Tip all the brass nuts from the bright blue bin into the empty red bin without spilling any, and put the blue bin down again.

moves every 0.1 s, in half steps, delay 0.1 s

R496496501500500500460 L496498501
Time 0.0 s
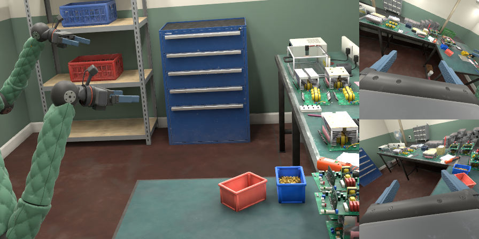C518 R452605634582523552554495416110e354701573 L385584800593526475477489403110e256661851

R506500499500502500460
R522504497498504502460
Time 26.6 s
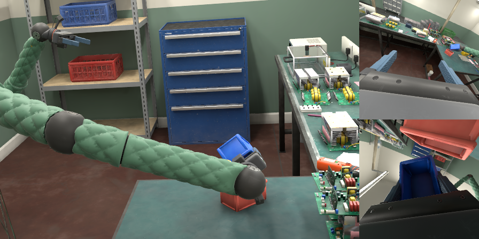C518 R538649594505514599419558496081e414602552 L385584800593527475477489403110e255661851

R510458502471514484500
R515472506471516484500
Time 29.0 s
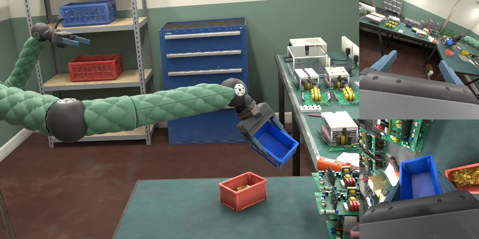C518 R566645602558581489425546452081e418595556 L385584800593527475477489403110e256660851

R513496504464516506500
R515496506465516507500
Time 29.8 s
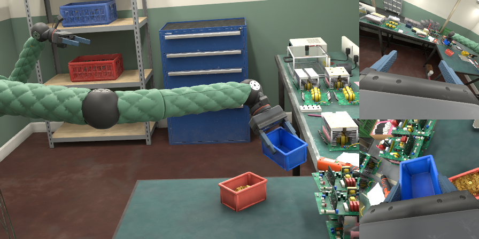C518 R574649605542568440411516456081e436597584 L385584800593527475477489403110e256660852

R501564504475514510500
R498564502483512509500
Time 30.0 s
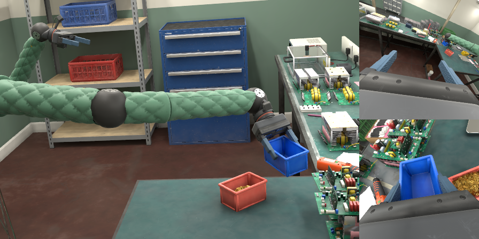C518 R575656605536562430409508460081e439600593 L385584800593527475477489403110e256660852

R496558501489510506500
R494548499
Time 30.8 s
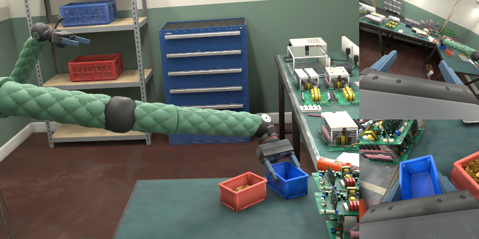C518 R575675606528557422406500466081e443610608 L385584800593527475477489403110e256660852

hold
R496494501
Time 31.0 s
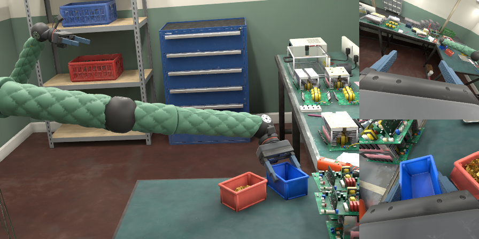C518 R575676606528557422406500466081e443611609 L385584800593526475477489403110e256660852

hold
hold
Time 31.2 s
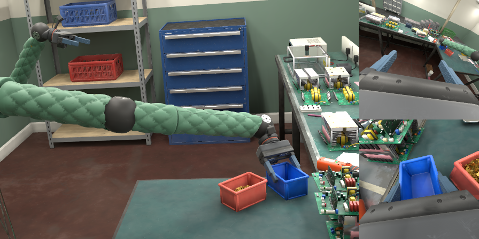C518 R575676606528557422406500466081e443611609 L385584800593527475477489403110e256660852

hold
R496494499500500500529
hold
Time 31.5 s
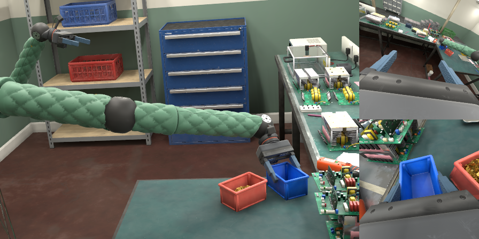C518 R575676606528557422406500466081e443611608 L385584800593527475477489403110e256660852

hold
hold
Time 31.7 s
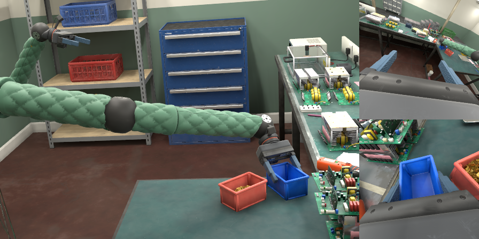C518 R575676605528557422406500466095e443611608 L385584800593527475477489403110e256660852

hold
hold
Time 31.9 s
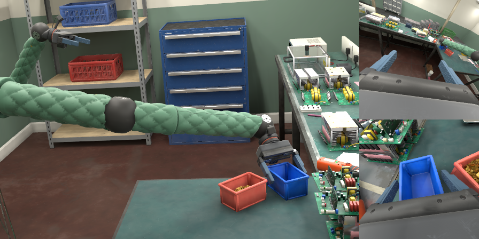C518 R575675605528557422406500466110e443611608 L385584800593527475477489403110e256660852

R494492501
R495480505
R495460509
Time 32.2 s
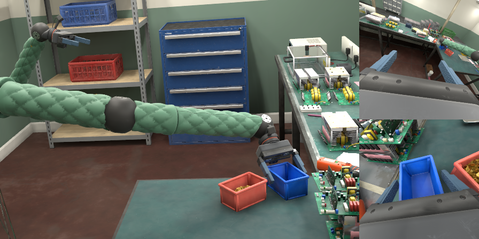C518 R575675605528557422406500466110e443610608 L385584800593527475477489403110e256660852

R492434515
R489414520
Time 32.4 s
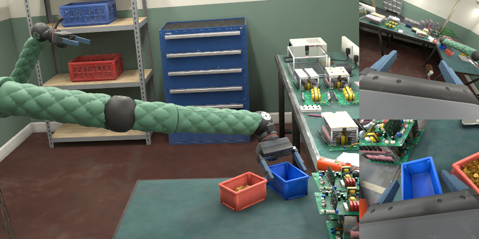C518 R575672606528557422406500466110e443609607 L385584800593527475477489403110e256660852

R486404526
R486406530500502500500
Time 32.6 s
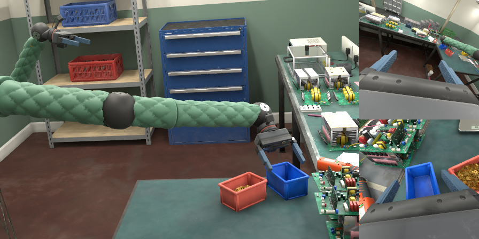C518 R574664608528557422406500466110e443605604 L385584800593527475477489403110e256660852

R488416530
R488432528
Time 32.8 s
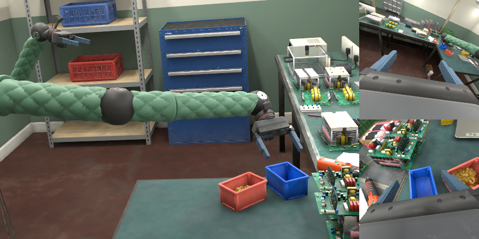C518 R573654611528557422406500467110e443601603 L385584800593526475477489403110e256660852

R491452520
R494472511
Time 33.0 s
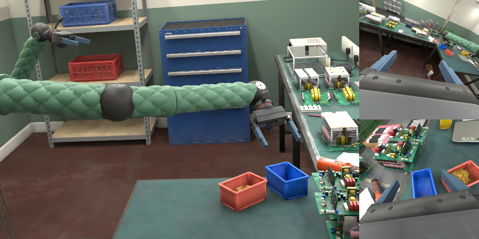C518 R572647615527557422406500467110e443598603 L385584800593527475477489403110e256660851

R495484505
hold
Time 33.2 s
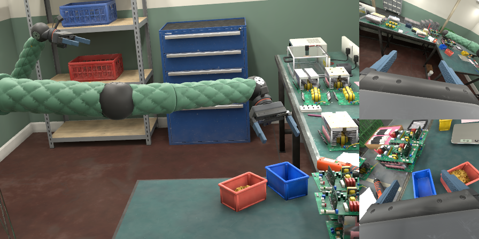C518 R572644616527557422406500467110e443597603 L385584800593527475477489403110e256660852

hold
hold
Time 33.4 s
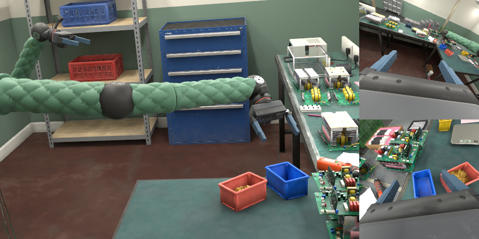C518 R571643616527557422406500467110e443597602 L385584800593527475477489403110e256660852

hold
hold
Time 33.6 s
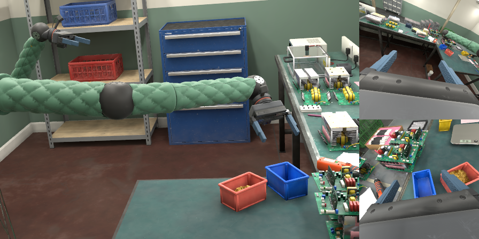C518 R572643616527557422406500467110e443597602 L385584800593527475477489403110e256660852

hold
hold
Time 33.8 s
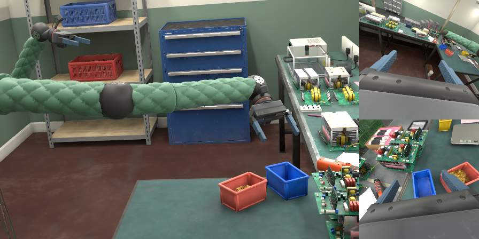C518 R572643616527557422406500467110e443597602 L385584800593527475477489403110e256660852

hold
hold
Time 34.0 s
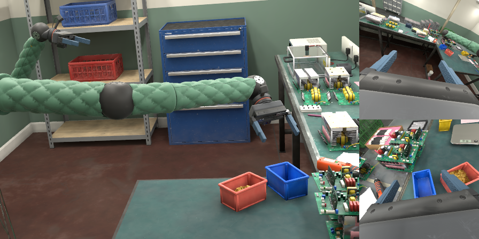C518 R572644616527557422406500467110e443597602 L385584800593527475477489403110e256660852

done
